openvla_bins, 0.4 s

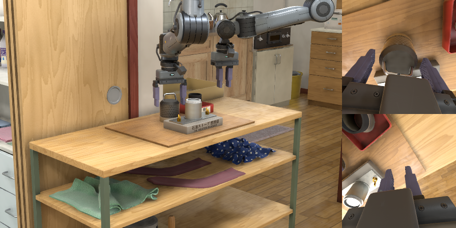R 202 -115 2174, 0 97 24, 94 -8 33, 26. L -4 -45 2135, 0 97 24, 94 -8 33, 94. Base. Camera 547, 0 -97 -24

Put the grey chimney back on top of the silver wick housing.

128 128 128 128 128 128 71 128 135 129 128 128 128 145 128 128 128
